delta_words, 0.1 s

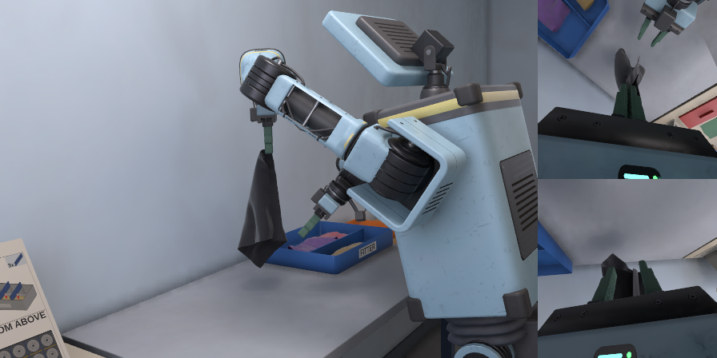R 81 354 1503, -65 74 17, -26 -1 -97, 40. L -6 137 1555, 0 100 0, -6 0 -100, 3. Base. Camera 534, -1 14 99, 100 5 0

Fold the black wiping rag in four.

R left 16 up 1 away 1 ccw 1 tipleft 1 L right 0 open 3 B500500500
